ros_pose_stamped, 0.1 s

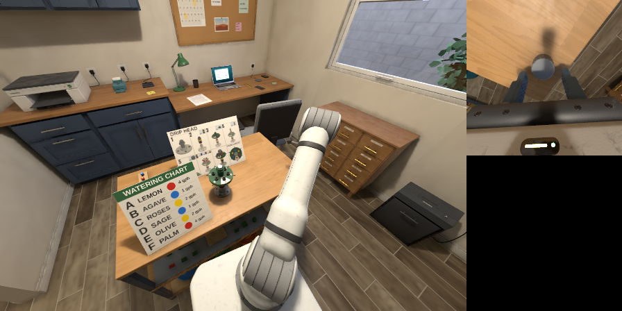R 475 -489 56, 0 0 -100, 67 -74 0, 55. Base. Camera 1 120 743, 68 -27 -68, -36 -93 0
pose: {position: {x: 0.4753, y: -0.4890, z: 0.0561}, orientation: {x: 0.933, y: 0.360, z: 0.000, w: 0.002}}
gripper: {position: 0.0545}
base: {forward: 0.0000, left: 0.0000, turn_left: 0.000}

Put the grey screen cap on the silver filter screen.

pose: {position: {x: 0.4755, y: -0.4877, z: 0.0502}, orientation: {x: 0.933, y: 0.359, z: 0.000, w: 0.002}}
base: {forward: 0.0001, left: 0.0000, turn_left: 0.000}
